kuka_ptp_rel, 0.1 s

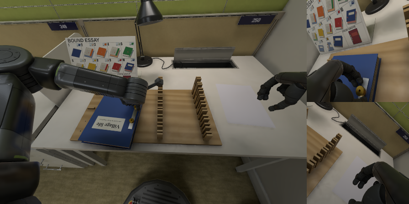R joints 87 69 -49 123 76 -88 40, 466 -281 214, 0 0 -100, 99 17 0, 30, tips 15 25 124, 24 69 125, 7 69 126, -10 40 66, -21 39 59. L joints 114 39 -113 122 62 -95 129, 477 196 65, 1 -1 -100, -70 -71 0, 27, tips 15 -26 125, 24 -68 125, 7 -68 125, -10 -40 66, -21 -39 60. Torso joints 173. Base. Head 13 40. Camera 163 18 499, 62 17 -76, 22 -98 -4

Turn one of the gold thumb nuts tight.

R: PTP_REL {A1 -0.02, A2 0.07, A3 0.01, A4 0.06, A5 0.02, A6 0.04, A7 0.01}
R: GRIP(29.7)
L: PTP_REL {A1 0.97, A2 -3.08, A3 -1.32, A4 -4.25, A5 6.63, A6 -1.93, A7 8.80}
L: GRIP(23.7)
L: SET_thumb({thumb_x 0.0, thumb_y -2.7, thumb_z -0.1})
L: SET_index({index_x -0.5, index_y 1.0, index_z 0.0})
